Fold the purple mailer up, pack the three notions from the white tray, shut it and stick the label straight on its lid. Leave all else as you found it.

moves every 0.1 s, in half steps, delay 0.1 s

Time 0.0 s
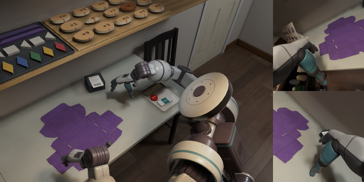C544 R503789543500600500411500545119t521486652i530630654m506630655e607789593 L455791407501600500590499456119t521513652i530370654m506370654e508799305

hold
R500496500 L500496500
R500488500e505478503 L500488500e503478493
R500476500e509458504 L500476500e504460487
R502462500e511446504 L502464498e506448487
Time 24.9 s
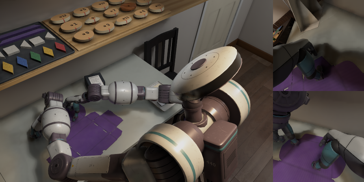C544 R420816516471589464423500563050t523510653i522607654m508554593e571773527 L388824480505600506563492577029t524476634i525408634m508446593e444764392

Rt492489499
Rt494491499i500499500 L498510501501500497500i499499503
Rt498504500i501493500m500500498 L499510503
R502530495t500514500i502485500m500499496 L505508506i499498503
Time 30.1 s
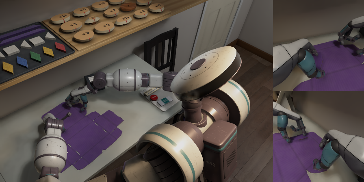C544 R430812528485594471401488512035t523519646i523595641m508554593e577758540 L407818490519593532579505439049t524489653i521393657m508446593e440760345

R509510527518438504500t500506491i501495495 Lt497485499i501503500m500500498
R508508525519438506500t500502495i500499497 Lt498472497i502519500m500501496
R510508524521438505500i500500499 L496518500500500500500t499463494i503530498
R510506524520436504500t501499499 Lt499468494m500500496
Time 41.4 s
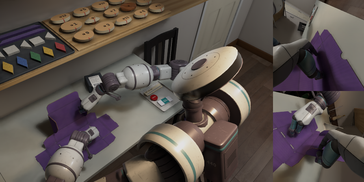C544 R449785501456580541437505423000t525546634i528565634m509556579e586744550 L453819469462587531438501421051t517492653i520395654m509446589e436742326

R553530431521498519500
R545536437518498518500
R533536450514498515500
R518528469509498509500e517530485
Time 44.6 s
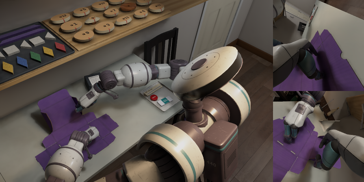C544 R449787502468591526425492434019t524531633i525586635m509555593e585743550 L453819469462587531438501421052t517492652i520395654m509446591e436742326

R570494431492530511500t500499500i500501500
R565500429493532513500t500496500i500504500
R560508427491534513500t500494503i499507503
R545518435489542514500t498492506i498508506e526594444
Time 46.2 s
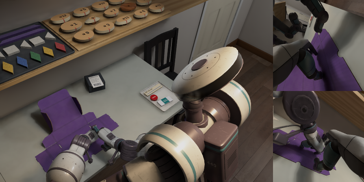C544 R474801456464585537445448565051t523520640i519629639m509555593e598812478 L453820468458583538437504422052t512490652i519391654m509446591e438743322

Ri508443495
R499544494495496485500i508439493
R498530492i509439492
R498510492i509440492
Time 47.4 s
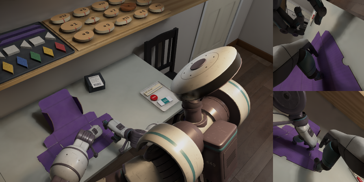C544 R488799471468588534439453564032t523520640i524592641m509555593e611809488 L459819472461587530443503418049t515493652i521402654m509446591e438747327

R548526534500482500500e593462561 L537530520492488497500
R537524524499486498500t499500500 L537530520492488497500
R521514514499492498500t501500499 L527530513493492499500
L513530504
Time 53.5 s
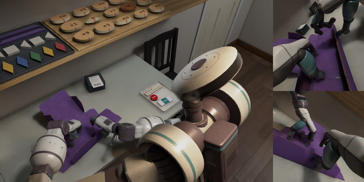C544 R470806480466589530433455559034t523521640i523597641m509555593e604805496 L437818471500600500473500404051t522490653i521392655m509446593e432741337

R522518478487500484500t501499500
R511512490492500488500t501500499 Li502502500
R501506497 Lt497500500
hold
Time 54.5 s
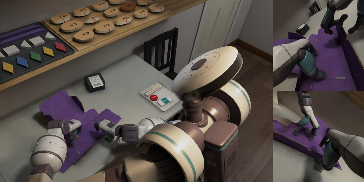C544 R476809474474594523430465562035t523520640i523597641m509555593e605806493 L438818471500600500473500404052t522491653i521393655m509446593e432741337

hold
R496504502 Lt496499501
Li502504501
hold
Le519540493
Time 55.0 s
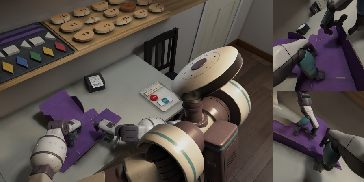C544 R476809474474594523430465562035t523520640i523597641m509555593e605806493 L438818471500600500473500404052t522491653i521393655m509446593e432741337

Le529560490
Lt496498500e533566490
Li502504500e534564492
L500540496e537564493
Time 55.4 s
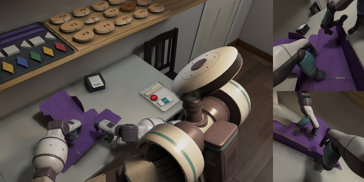C544 R476809474474594523430466562035t523520640i523597641m509555593e605806493 L438818471500600500473500404052t522491653i521393655m509446593e436748336

Le538566496
Le540566495
Le544568498
Le547568501
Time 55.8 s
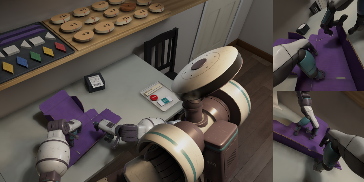C544 R476809474474594523430466562035t523520640i523597641m509555593e605806493 L438818471500600500473500404052t521491653i521393655m509446593e442760336

Le550570502
Le554570504
Lt496497500i502505500e555570508
Le559568511
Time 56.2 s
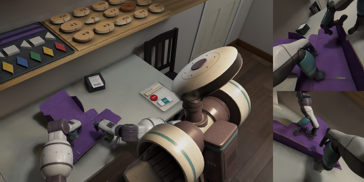C544 R476809474474594523430466562035t523520640i523597641m509555593e605806493 L438818471500600500473500404052t521491653i521393655m509446593e450772338

Le560566512
Le546548506
L497538495i502506501
hold
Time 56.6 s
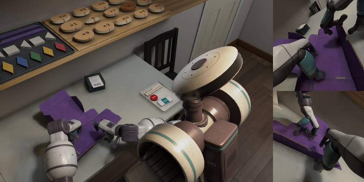C544 R476809474474594523430465562035t523520640i523597641m509555593e605806493 L438818471500600499473499404052t521491653i521392654m509446593e459782342

hold
hold
R506508521487480500500 Li502507501
R519514542473460500500
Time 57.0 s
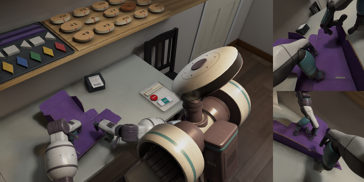C544 R476809474474594523430465562035t523520640i523597641m509555593e605806493 L438818471500600500473500404052t521491653i521392654m509446593e459783342

R529516557466448499500e607426623
R531516556464444500500e602404630 Li502508500
R526512552464446500500e589394623 Li502508500
R523512549465452502500e567392607
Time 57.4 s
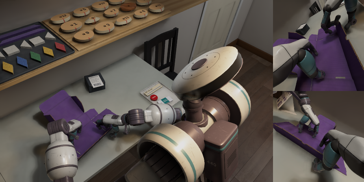C544 R481812482472596495412476541035t523520640i523597641m509555593e623793515 L438818471500600500473500404052t521491653i521393655m509446593e459783342

R518512545469456500500
R515512544471460501500
R510508542473464500500 Li502508501
R506508539476468501500e500440545
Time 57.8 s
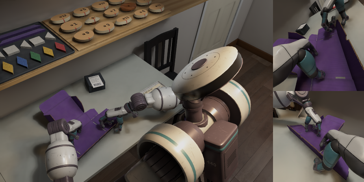C544 R486813489478592467403482515035t523520640i523597641m509555593e633772534 L438818471500600500473500404052t521491653i521393654m509446593e459783342

R486500539482478500500e484480517
R463492537491488500500e466504504 Li502508500
R443486524497492499500
R434486511497490499500 Lt497497500i502509500
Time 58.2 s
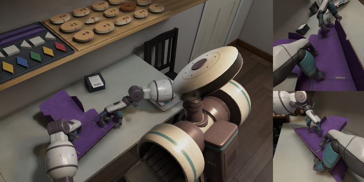C544 R485813496484587453402482501035t524520640i523597641m509555593e630766540 L438818471500600500473500404052t521491653i521393655m509446593e459783342

R431488488497486499500 Lt497497501
R433490469497484499500
R443494446497482499500 Lt498497501
R457500428497480499500
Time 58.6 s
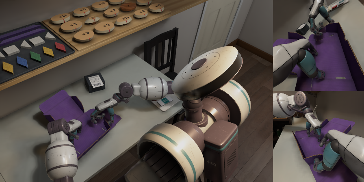C544 R472810494489586450402482492036t523519640i523597641m509555593e615768540 L438818471500600499473499404052t521491654i521393654m509446593e459783342

R477508424499486498500 Lt498497500
R498512434500492500500
R503504471500498500500
R496486515500502500500 Lt498497500i501509501
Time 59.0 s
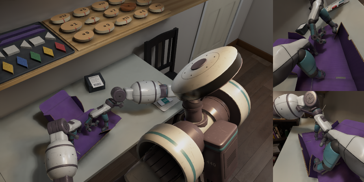C544 R468810479495586448403483482035t523520640i523597641m509555593e605772537 L438818471500600499472499404052t522491654i522393654m509446593e459782343

R503460546500506500500e516470523
R519442551499510498500e536460531
R519454564504522489500
R506486582509536473500
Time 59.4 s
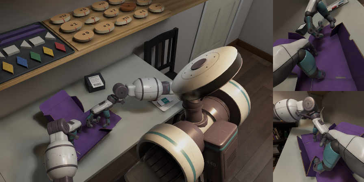C544 R470802485492586449403483485035t523520640i523597641m509555593e609767540 L438818471500600500472500404051t522491653i521393655m509446593e459782342

R489508598511546463500 Lt499497500i502509500
R482518603511548459500
R481524604512548458500
R481524604513548460500 Lt499497500
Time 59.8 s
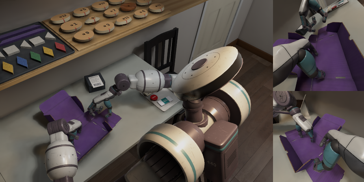C544 R470801504498590456401505515035t523520640i523597641m509555593e609760545 L438818471500600500472500404051t522491653i521393655m509446593e459783342

R481524604513550460500
R481526599515550459500e437472507
R482542572512536470500e445484501
R486562534507518483500 Lt500497500
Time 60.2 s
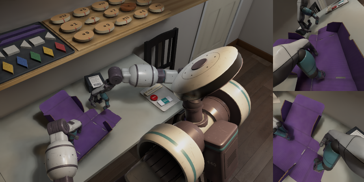C544 R468806526510592461418530549035t523520640i523597641m509555593e598754547 L438818471500600500472500404052t522491653i521394655m509446593e459783342

R487564500504506491500
R482542478 Lt499496501
R478520466
R482512460
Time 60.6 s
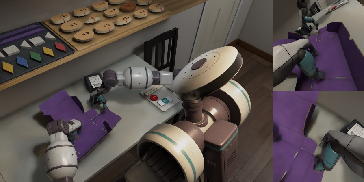C544 R466816528514592463425535557035t523520640i523597641m509555593e592757545 L438818471500600500472500404052t522492653i522394655m509446593e459783342

R495502462 Lt500496501
R508490471
R520480477502502504500 Li501509500
R523472475505502506500
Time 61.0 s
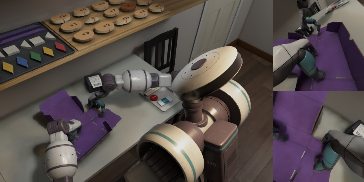C544 R465815521514592464425534557035t523520640i523597641m509555593e591758544 L438818471500600500472500404051t522491654i522393655m509446593e459782343

R518474464513506513500i500499500e532498506 L499540494
R505476453525510523500 Lt500496500
R491484446531510529500i500498500
R478490444531510531500 Li501508500
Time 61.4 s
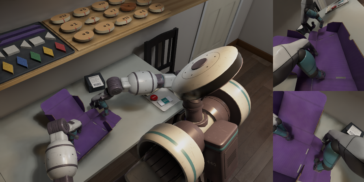C544 R469809514503596473425520563036t523520640i523597641m509555593e597759545 L438818471500600500472500404051t522491654i521394654m509446593e459782343

R464500446532512533500
R452512448535514534500e468556458
R442526455535514534500e459558449
R435536464534512532500e455560442 Li502508501
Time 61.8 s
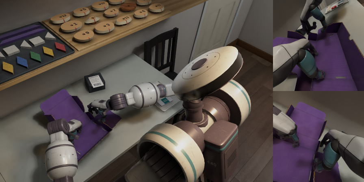C544 R462808504478598498430486570035t523520640i523596641m509555593e595768538 L438818471500600500472500404051t522491653i521393654m509446593e459782343

R439540477525508523500e460548448
R451544487513504512500t499499501i499501501e469532464
R479522499t499498504i499504506
R512492505498500496500t499499503i499502504 Lt501496500
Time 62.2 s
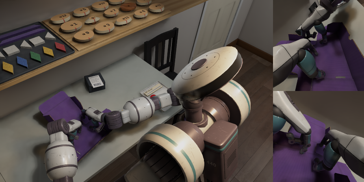C544 R450815499463592516439463570035t523520640i523596641m509555593e587778528 L438818471500600500472500404051t522490653i521393655m509446593e459783342

R539466525486494485500t499497506i498504507
R552456541469488471500t500496507i499504506e540436562 L500538496i501507500
R559458560461484462500t499498504i499504505e546416573 L500524496t500497500i500506499
R559464569460480460500t500498504i500502503e549414570 L500506496t500489500i501508500m500500499
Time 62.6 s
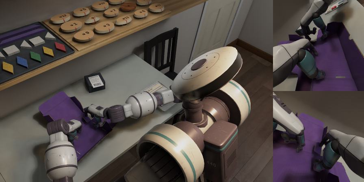C544 R458810502472596506434476571042t522516647i521602650m509555593e592772535 L438818471500600500472500404051t522490653i521393655m509446593e459783342

R554448549473470478500t500499503i501501503e561424559 L498472496t501476497i502521499m500500496
R544418516492458502500t499495504i500503503e573434546 L499432498t503465491i504532496
R523422475502454513500t501495503e546452528 L505412484504494496500t503470491i504529495m500500496
R495454442502456508500t502496501i500502500e500474513 L513424460506484486500t499518500i498482500m500501500
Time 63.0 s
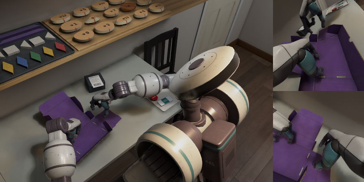C544 R469798511487598485418498557046t521513652i521605654m509555593e605756547 L437812470500600500471500404018t523468650i523414653m509446590e457781342

R466490419498460501500t500499501e453494499 L514456430508474476500t498528502i497476496m500500504
R448508410497466495500t499500500e426504490 L514476412511468468500t498524498i497480493
R451530420496474493500e427512483 L518490403511464463500i500497492
R464550438496480493500 L522492406512464465500t500500495i501501494e557478373
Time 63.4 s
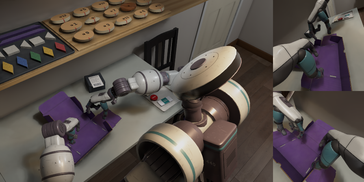C544 R464792496490598482405495531051t522509653i521607654m509555593e598753548 L441800458514599507489509401037t522482648i522403648m509446592e460778327

R478558462497488495500 L523494412512466467500t500497498i500501500
R493562481499494498500 L522498419511466468500t501490496i501508499m500500498
R499566494 L521510427510468466500t501498499i500501500m500500501e589512419
R501566502 L522538451506478477500t501496499i501504498m500500498e587532454
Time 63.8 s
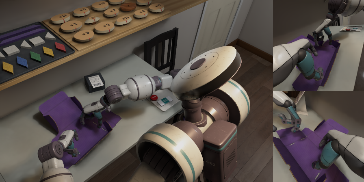C544 R459803486495598480402500521051t521510653i521607654m509555593e590757544 L446797441533592522517517403033t522479643i523405644m509446592e473774302

R501562502 L525570478504490489500t501494499i501506498m500500496
R501550502 L520574499t500491498i501509498
R500536500 L513560507499500498500t500495498i500505498m500500496
R500526500 L505534506t500509499i499491500m500500505
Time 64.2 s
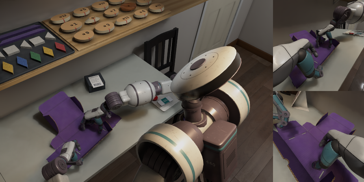C544 R459815486495598480402500521051t521510653i521607654m509555593e591763541 L451807435540587529529518406022t523471641i524413642m509446588e488781296

R502526499
R502528499 Lt500509500m500500505
Lt499503500
Lt498501500
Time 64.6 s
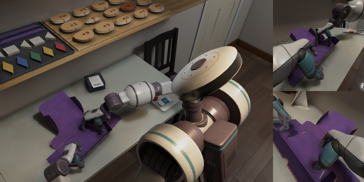C544 R459816487496598480402501521051t521509653i521607654m509555593e591763541 L452811435540587529529518406034t523479640i523405642m509446593e489782297

hold
Lt501500500
Ri500500501
L496502502
L495502503
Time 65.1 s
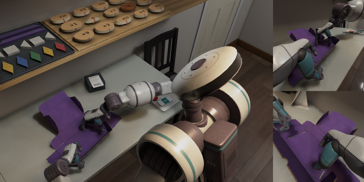C544 R459816487496598480402501521051t522509653i521607654m509555593e591763541 L452811435540587529529518406035t523480640i523404642m509446593e489782297

Rt500502501
hold
hold
Rt500504500i500499500
Rt500509500i501494500m500500497 L493510504
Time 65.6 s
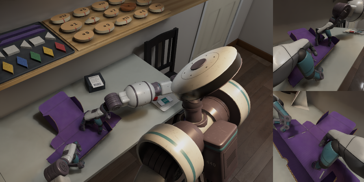C544 R459816487496598480402500521051t522509654i521606655m509555593e591763541 L452812435540587529529518406035t523480640i523404642m509446593e489782297

Rt500515499i501488499m500499496 L481526507
Rt500516499i501486499 L468530516500502500500
Rt500513500i501489500m500500496 L457516526
Rt500509500i500496500m500500496 L456498533500504500500
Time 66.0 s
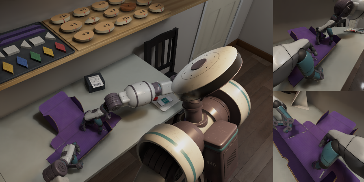C544 R459816487496598480402501521047t521510653i522601654m509554589e591763541 L449815437541587529529518406035t523480640i523404642m509446593e488783300

Rt500506500i500500501m500500496 L460486540500506500500
Rt500503500i500502500m500500496 L470480547499508498500
Rt500502500i499504500 L481480552499510498500
Rt500501500i499505500m500501499 L496484558499512498500
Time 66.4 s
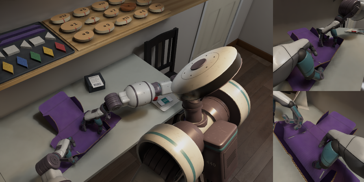C544 R459816487496598481402500521044t521512653i522598655m509554584e591763541 L441813444542586527525518405036t523481640i523404642m509446593e479785309

Rt500499500i499505500m500500502 L513490565499514498500
Ri500506500m500500504 L531496565501516497500t499499499
Rm500500504 L548506559501516497500
Rm500500504 L557512543501514497500
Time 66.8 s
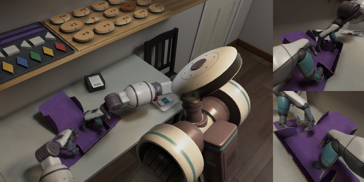C544 R459816487496598481402500521044t521512653i522599654m509554585e591763541 L444810457546586522515517403036t523480640i523404642m509446593e472787322

Rt500499501 L556514521
Rm500500502 L533506503500502500500
Ri499506500m500500502 L494490496t501500500
Rt500498500 L466464486500496500500e489488492
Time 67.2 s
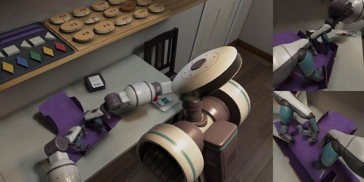C544 R459816487496598480402501521045t521512653i522601654m509554589e591763541 L455812462548585519509517402035t522480639i523404642m509446593e474789326

L461442466500492500500
Rm500500501 L454446458494482501500t501500501
L429476466478466500500
L408508482463456498500
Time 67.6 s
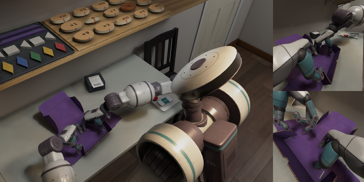C544 R459816487496598480402500521046t521512653i522601654m509554590e591763541 L447802456546586521515516402035t523480639i523404642m509446593e471785321

L394520491460452500500
L391524492458452501500
L392524490458452501500
L392524490458452501500
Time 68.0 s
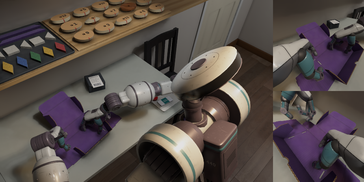C544 R459816487496598480402500521046t521512653i522601654m509554591e591763541 L427805452541590511546490412035t524480640i523404642m509446593e462778322

L394526491458452501500t499500500
L415538496465458502500
L451558500477474503500
L488562508488490504500
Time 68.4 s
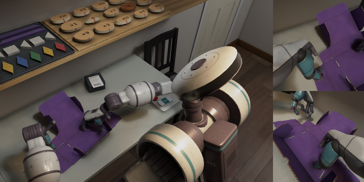C544 R459816487496598480402500521046t521511653i522601654m509554591e591763541 L406810449540591499572468438035t523480640i523404642m509446593e453774333

L513542518
L526520525
L533508526
L534500519500500500500
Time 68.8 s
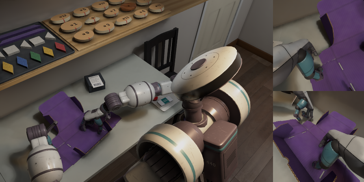C544 R459816487496598480402500521046t521512653i522601654m509554591e591763541 L407819452539592496575466443035t523480640i523404642m509446593e455777337

L532492502
L528482488501500502500
L529474481503498505500
L536472486507494514500
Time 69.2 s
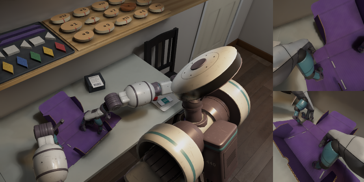C544 R459816487496598480402500521046t521512653i522601654m509554591e591763541 L414816453538592497575467443035t523480640i523403642m509446593e456778335

L545474500515492526500
L550480515520490535500i500501499
L548488529521488537500
L542498544522488538500
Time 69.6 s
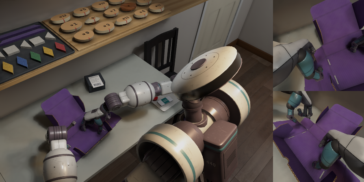C544 R459816487496598480402500521046t521512653i522601654m509554591e591763541 L423811452521597507583486445035t523480640i523403642m509446593e462779325

L537508555523486542500i500501500
L531520565524486544500
L520532571523488542500
L509540567517490534500
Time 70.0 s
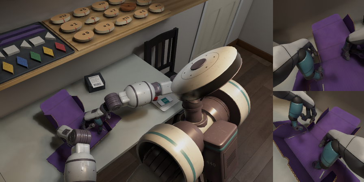C544 R459816487496598480402500521046t521512653i522601654m509554591e591763541 L429811463491597524587520454035t523480640i523404641m509446593e476791327

L499544552510494520500
L494528528t500503505i499496506
L498500492499502498500t499503505
R501518497 L495474462494504487500i499496506
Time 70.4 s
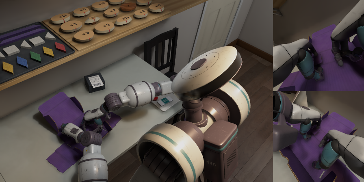C544 R459816487496598480402500521046t521512653i522601654m509554591e591763541 L430817474474591531584537461036t523481641i523404643m509446593e486800335

R502502499 L483462444483508471500t499504506i499496507
R502478499 L469458435477514458500t500502503i499497504e431448479
R498440501i500502500e499474516 L458458429475520454500t500502505i500497505e427438476
R503412505496502502500t500498500i500502500m500500502e498460523 L461458428476530461500t500501503i500500501e424426464
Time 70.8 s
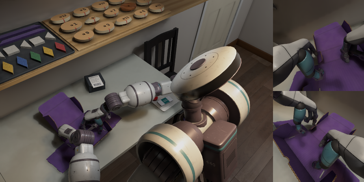C544 R459815486496598480402500521048t521511653i521605654m509554591e591763541 L428811463492597523587518453044t522485648i521397652m509446593e477793328

R513410522490502503500e521458528 L480440443487546484500t500503504i500497502
R528430546482506505500e553466529 L509430464501560506500t501505502
R540452574472508507500e588472527 L528434488505564518500t503505502
R550472591464510509500e608478524 L540452509502564521500t500502501
